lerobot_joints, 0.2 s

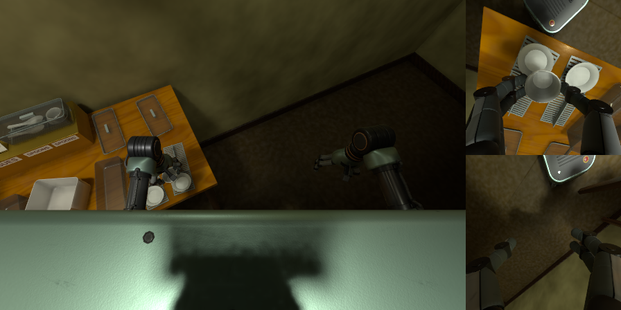R joints -11 31 110 31 -97 -60, 364 -361 146, 0 0 -100, 33 94 0, 87, tips 0 -53 146, 12 52 147, -12 51 147. L joints -10 2 106 2 -97 -44, 363 245 95, -1 0 -100, -71 70 0, 49, tips 0 33 145, 12 -32 147, -12 -33 146. Torso joints 945. Base. Head 0 65. Camera 113 -2 834, 42 0 -91, 0 -100 0
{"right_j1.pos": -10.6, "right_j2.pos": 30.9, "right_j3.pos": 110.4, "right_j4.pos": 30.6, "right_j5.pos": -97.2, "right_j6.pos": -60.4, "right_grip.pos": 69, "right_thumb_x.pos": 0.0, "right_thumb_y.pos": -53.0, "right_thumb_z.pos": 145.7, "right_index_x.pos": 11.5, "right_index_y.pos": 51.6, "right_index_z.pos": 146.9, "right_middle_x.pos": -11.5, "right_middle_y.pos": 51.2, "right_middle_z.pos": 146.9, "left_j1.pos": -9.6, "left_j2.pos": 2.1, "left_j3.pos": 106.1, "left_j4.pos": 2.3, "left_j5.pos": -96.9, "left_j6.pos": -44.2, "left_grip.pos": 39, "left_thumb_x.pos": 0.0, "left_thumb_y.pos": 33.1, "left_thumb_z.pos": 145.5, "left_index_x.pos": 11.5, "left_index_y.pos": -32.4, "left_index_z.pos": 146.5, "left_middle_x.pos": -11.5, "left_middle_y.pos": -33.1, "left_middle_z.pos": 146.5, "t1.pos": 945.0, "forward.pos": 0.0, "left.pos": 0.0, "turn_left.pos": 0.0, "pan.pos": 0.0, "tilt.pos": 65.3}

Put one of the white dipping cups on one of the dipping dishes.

{"right_j1.pos": -10.5, "right_j2.pos": 30.8, "right_j3.pos": 110.4, "right_j4.pos": 30.5, "right_j5.pos": -97.3, "right_j6.pos": -60.5, "right_grip.pos": 69, "right_thumb_x.pos": 0.0, "right_thumb_y.pos": -52.7, "right_thumb_z.pos": 145.7, "right_index_x.pos": 11.5, "right_index_y.pos": 52.0, "right_index_z.pos": 146.9, "right_middle_x.pos": -11.5, "right_middle_y.pos": 51.6, "right_middle_z.pos": 146.9, "left_j1.pos": -10.1, "left_j2.pos": -4.2, "left_j3.pos": 103.5, "left_j4.pos": -4.0, "left_j5.pos": -93.7, "left_j6.pos": -42.4, "left_grip.pos": 27, "left_thumb_x.pos": 0.0, "left_thumb_y.pos": 30.1, "left_thumb_z.pos": 144.9, "left_index_x.pos": 11.5, "left_index_y.pos": -30.8, "left_index_z.pos": 146.3, "left_middle_x.pos": -11.5, "left_middle_y.pos": -30.8, "left_middle_z.pos": 146.9, "t1.pos": 945.0, "forward.pos": 0.0, "left.pos": 0.1, "turn_left.pos": 0.0, "pan.pos": 0.0, "tilt.pos": 65.3}
